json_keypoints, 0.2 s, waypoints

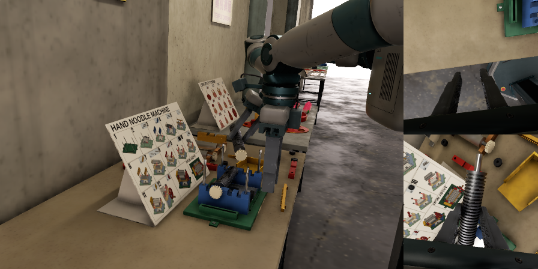R 522 -130 170, 50 -14 -86, -85 -26 -45, 37. L 455 339 210, 0 0 -100, -25 -97 0, 38. Base. Camera 539 984 483, 10 -96 -27, -99 -11 5
{"right": {"points": [462.5, -113.1, 272.2, 546.4, -123.0, 182.4, 498.2, -137.4, 156.7]}, "left": {"points": [455.8, 339.3, 330.3, 448.1, 311.0, 210.4, 462.4, 367.1, 210.2]}, "base": [0.0, 0.0, 0.000]}

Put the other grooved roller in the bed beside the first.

{"right": {"points": [442.0, -34.8, 283.6, 521.0, -53.4, 194.5, 504.7, -54.2, 182.6]}, "left": {"points": [455.2, 339.6, 329.9, 447.7, 311.1, 210.1, 462.0, 367.2, 209.8]}}
